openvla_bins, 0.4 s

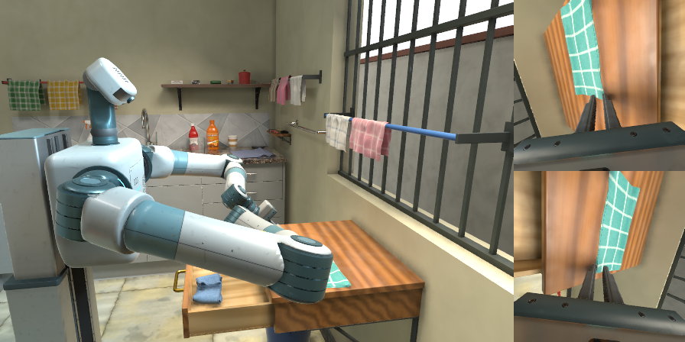R 133 308 963, 70 66 27, 69 -72 -5, 16. L 104 259 1177, 70 66 27, -70 71 5, 16. Base. Camera 1372, -1 -97 -23

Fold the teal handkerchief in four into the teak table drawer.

126 106 126 141 143 153 43 128 108 121 139 140 157 41 128 128 128
